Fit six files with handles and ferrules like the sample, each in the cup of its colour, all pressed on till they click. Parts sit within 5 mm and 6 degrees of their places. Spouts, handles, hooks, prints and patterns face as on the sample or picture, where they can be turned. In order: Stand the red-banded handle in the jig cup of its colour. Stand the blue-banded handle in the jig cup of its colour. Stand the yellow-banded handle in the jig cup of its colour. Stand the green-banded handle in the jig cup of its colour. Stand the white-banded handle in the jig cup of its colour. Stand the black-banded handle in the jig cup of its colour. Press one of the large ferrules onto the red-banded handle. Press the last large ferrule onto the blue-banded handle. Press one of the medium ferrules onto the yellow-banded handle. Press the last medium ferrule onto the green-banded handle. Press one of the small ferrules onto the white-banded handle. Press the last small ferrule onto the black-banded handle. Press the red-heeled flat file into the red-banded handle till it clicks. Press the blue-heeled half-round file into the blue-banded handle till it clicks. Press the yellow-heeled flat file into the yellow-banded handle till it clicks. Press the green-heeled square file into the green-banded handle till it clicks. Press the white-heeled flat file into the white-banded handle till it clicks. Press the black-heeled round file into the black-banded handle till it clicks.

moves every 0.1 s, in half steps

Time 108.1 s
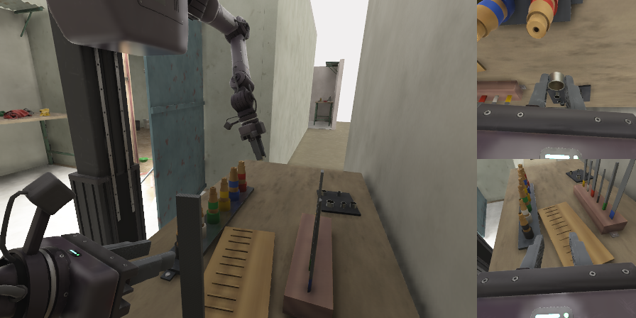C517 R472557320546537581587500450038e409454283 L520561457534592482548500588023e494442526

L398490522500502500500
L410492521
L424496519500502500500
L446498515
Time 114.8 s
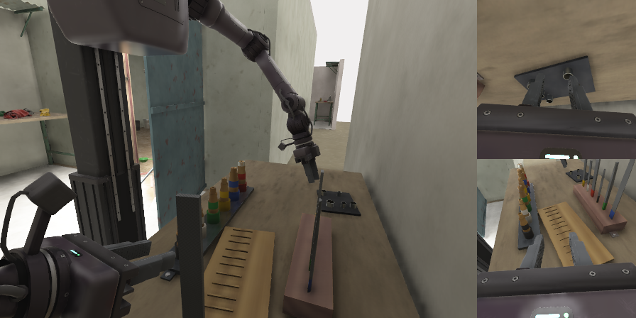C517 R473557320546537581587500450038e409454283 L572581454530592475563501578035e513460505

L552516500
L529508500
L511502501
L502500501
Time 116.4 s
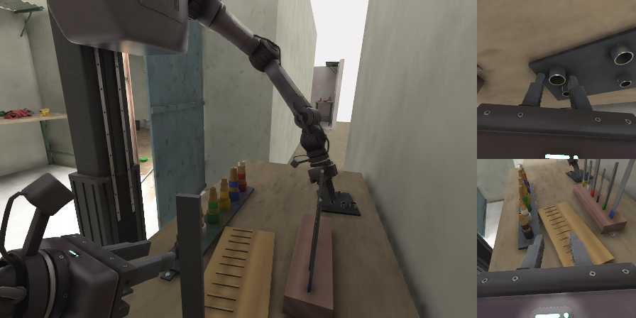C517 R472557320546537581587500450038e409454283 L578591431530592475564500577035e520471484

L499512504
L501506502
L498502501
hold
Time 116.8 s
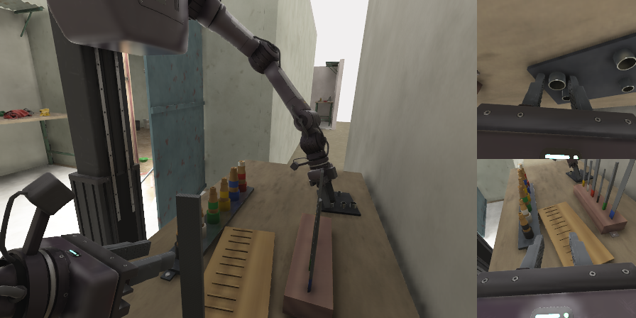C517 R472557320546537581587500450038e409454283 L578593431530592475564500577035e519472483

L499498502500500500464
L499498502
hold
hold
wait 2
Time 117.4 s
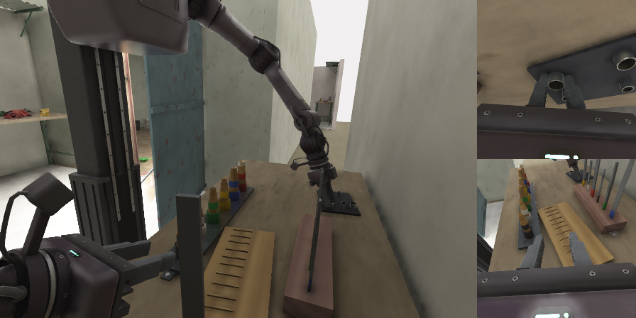C517 R472557320546537581587500450038e409454283 L578593431530592475564500577024e519472483

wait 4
L499498502
hold
hold
hold
L499486502
L497470503
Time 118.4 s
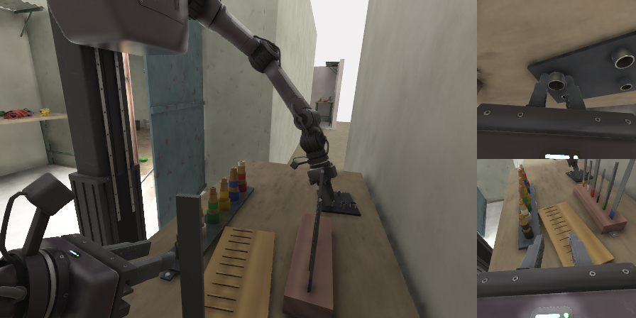C517 R472557320546537581587500450038e409454283 L578592431530592475564500577023e520471484

L487456504500504500500
L469448507501510502500
L444450514501518502500
L424458517501524502500
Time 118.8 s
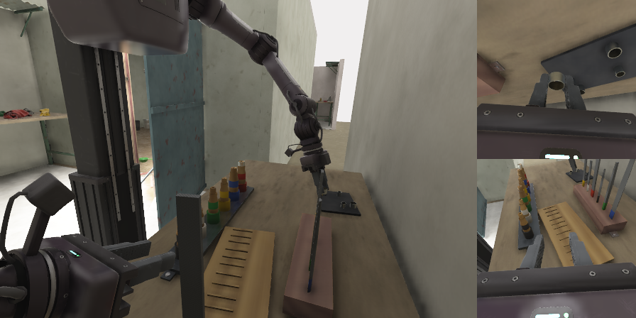C517 R472557320546537581587500450038e409454283 L569581433527592473571500570023e519463494

L408466520502528501500
L398468520502530501500
L394470522501532502500
L394472522501532502500
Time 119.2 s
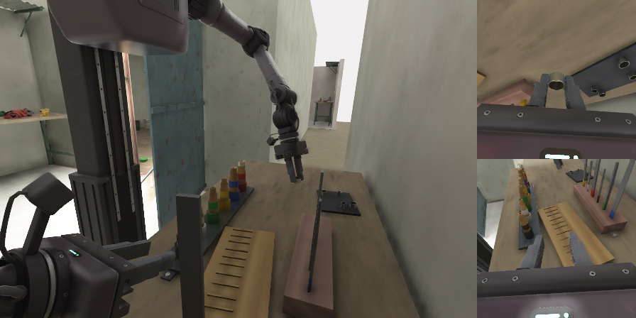C517 R472557320546537581587500450038e409454283 L547574438520593469585499552023e513456507

L395470519501532502500
L394470522501532502500e470468540
L394470522499532502500
L394470522498532501500
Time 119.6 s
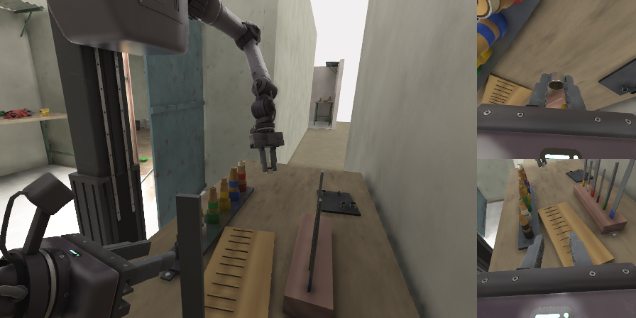C517 R472557320546537581587500450038e409454283 L523567442511593465596500530023e505449517

L394472522498532501500
L396472521496532501500
L405474518496528499500
L419476516498524499500
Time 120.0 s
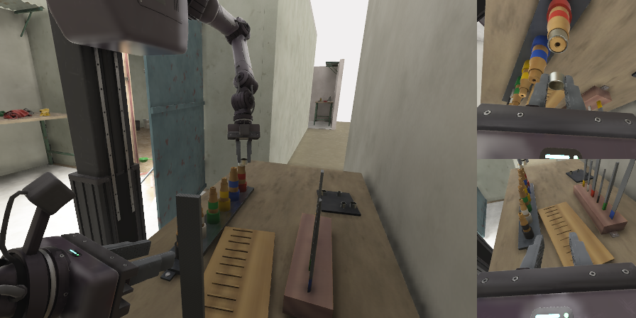C517 R472557320546537581587500450038e409454283 L502561446503592462600500507023e495443525

L443484512498518501500
L467490507498510501500
L485496504
L494500502
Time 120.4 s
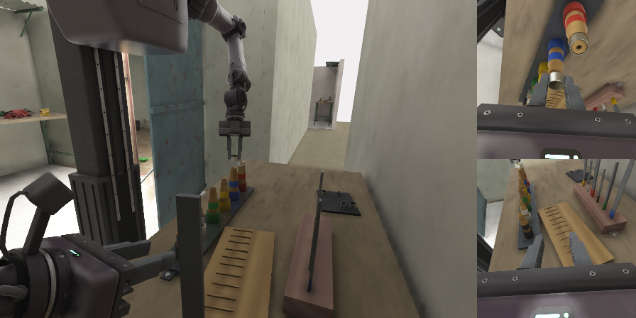C517 R472557320546537581587500450038e409454283 L496559447500592461600500501023e491441528

hold
hold
L497502490
L498504478
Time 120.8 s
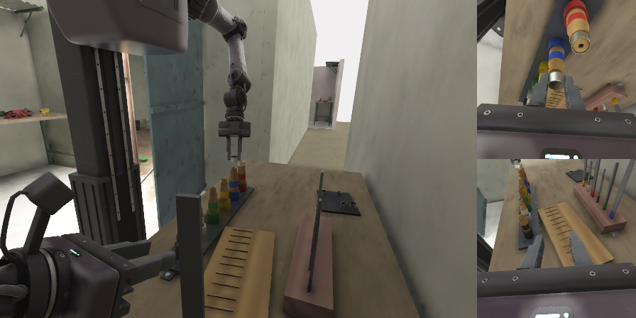C517 R472557320546537581587500450038e409454283 L495560446500592461600500501023e491441527

L498506469
L498508469
L498510480
L497512490
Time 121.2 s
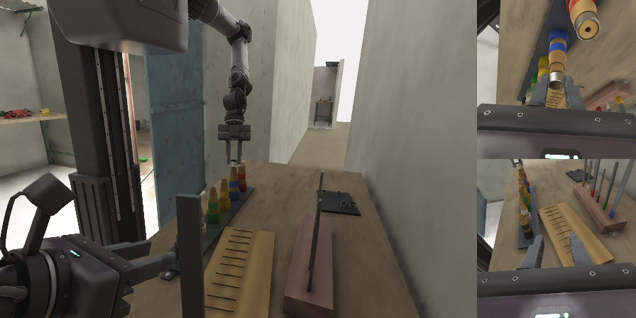C517 R472557320546537581587500450038e409454283 L495561440500592461600500501023e497446524

L498514499
L499514502
L499518502
L498522501
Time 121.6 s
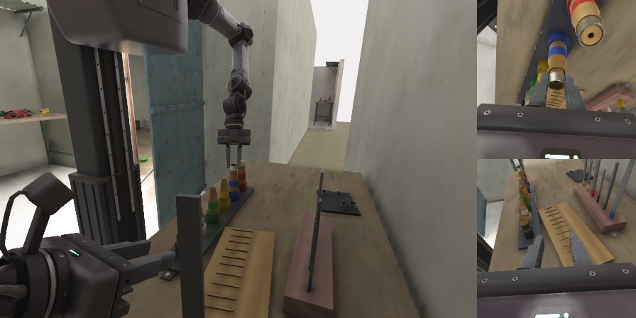C517 R472557320546537581587500450038e409454283 L495566440500592461600500501023e498448522

L498526501e518514484
L499526502
L498528507
L498532507
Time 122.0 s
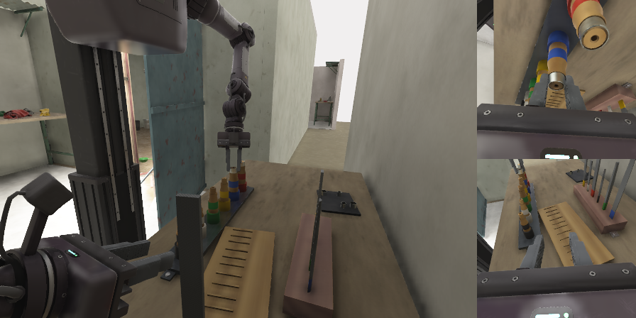C517 R472557320546537581587500450038e409454283 L495567439501591459600499501024e500449521

hold
L498528509
L498516509
L498504509
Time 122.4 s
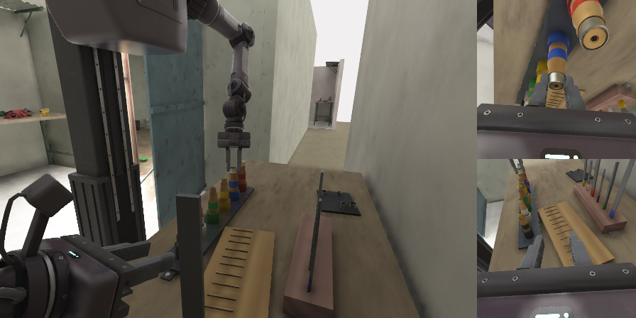C517 R472557320546537581587500450038e409455283 L495567439501591459600500501024e500449521

L498492507
L497484505
L497486505
L497494505
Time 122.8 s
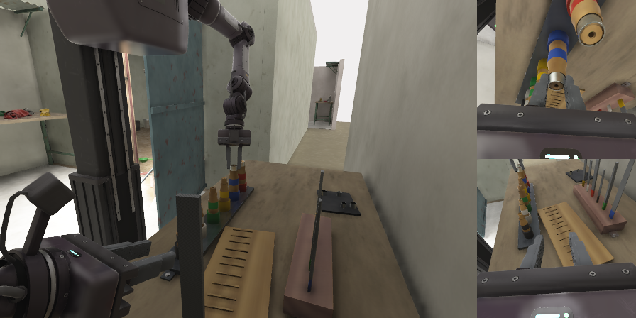C517 R472557320546537581587500450038e409454283 L495565439500592460600500501023e499448522

hold
hold
L497506505
L497512505
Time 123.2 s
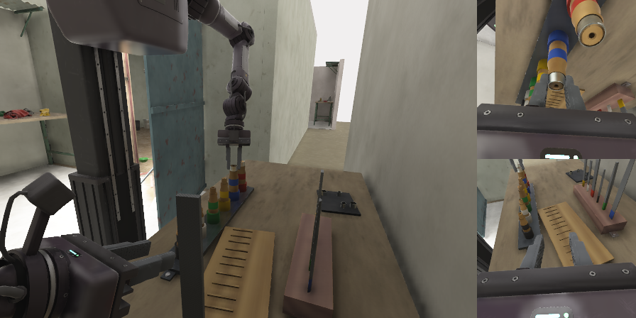C517 R472557320546537581587500450038e409454283 L495566439501592460600500501023e499448522

L497512505
L497510505502502499516
hold
L499504504
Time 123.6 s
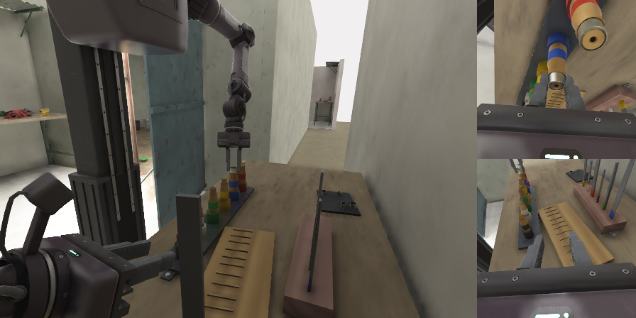C517 R472557320546537581587500450038e409454283 L495567439501592460600499500023e500449521

hold
hold
hold
L498496501
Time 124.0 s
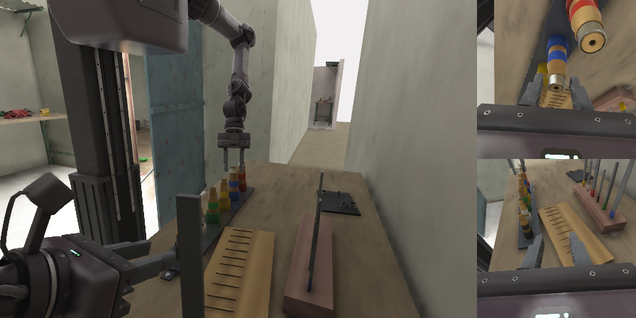C517 R472557320546537581587500450038e409454283 L495568440500592461600500500039e500450521

L498486501
L500476500
L505466503500498500500
L516460504501494502500
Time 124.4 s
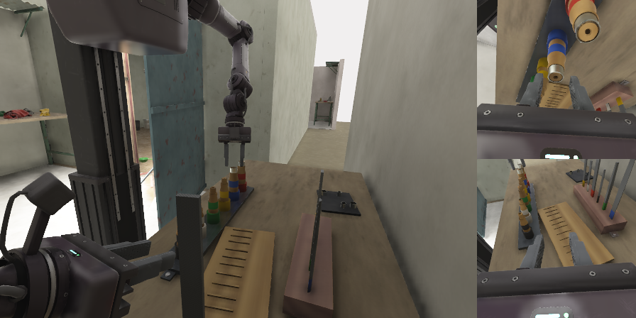C517 R472557320546537581587500450038e409454283 L496562440501592461600500501039e498447523

L535470507502488501500
L555490511502484499491
L577510514502478499500
L592524516502472501500
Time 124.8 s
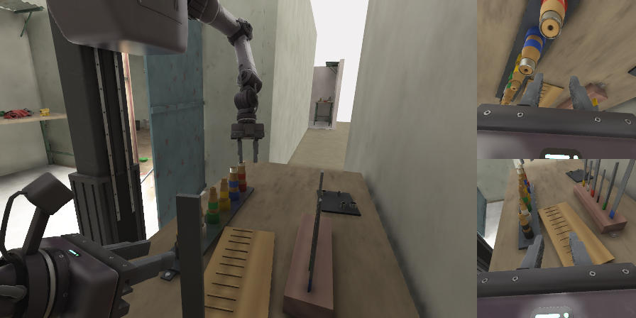C517 R472557320546537581587500450038e409454283 L507560442505593463599500513039e497444524

L598530516502472501500
L599532518502470499500e534514474
L597532518502470499500
L597532518501470498500
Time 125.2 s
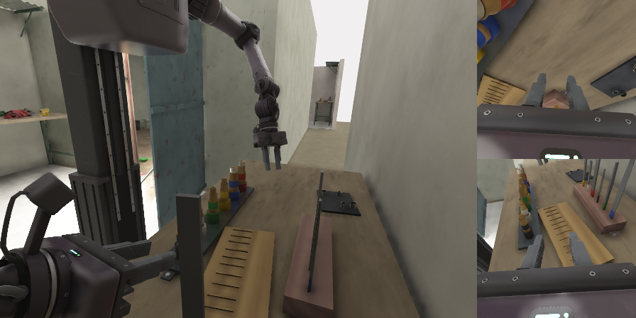C517 R472557320546537581587500450038e409454283 L532568446513593467593500538030e504448519

L596532517499470498500
L596530517499472498500
L597530518499472498500
L599530518499470498500
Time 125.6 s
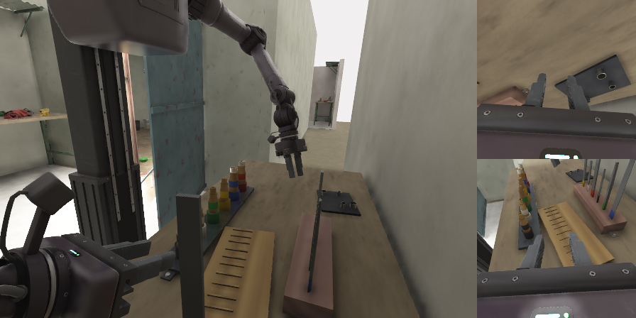C517 R472557320546537581587500450038e409454283 L554576449521593470582500557030e510453512

L596530517499470498500
L594530517498472499500
L583526516497474497500
L568522514499478496500
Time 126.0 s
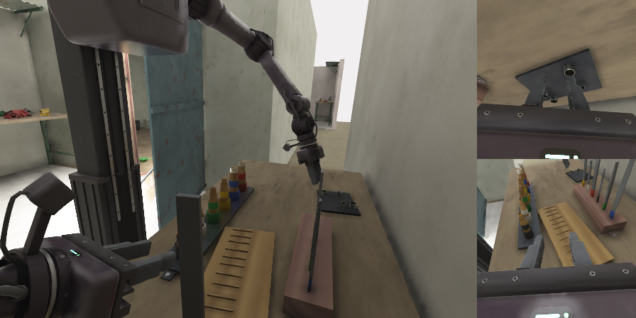C517 R472557320546537581587500450038e409454283 L574582453528592474568500573030e515460503

L546514510499486498500
L526506505499492498500
L511502503
hold
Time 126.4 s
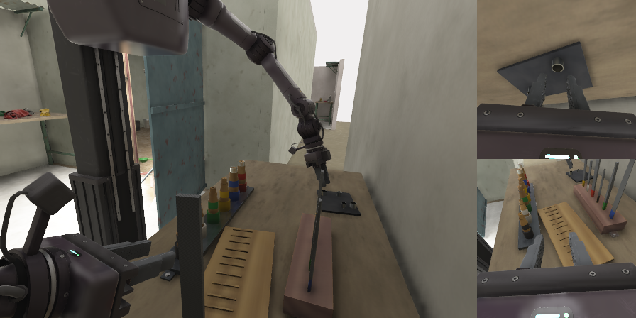C517 R472557320546537581587500450038e409454283 L580584453530592475564500577030e517463498

L499498502500500500500
hold
L499502502
L499510502
L496520501
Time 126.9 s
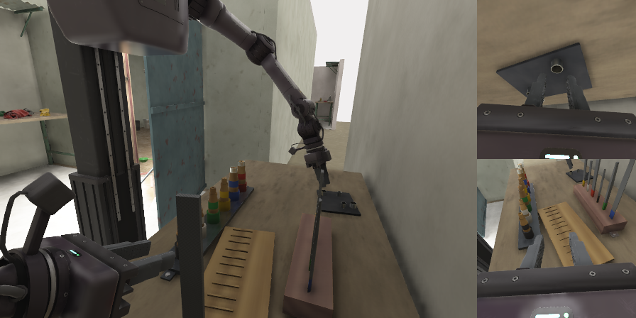C517 R472557320546537581587500450038e409454283 L580585454530592475564500577030e517464498

L498528501
L498530501
L499524502
L499516502
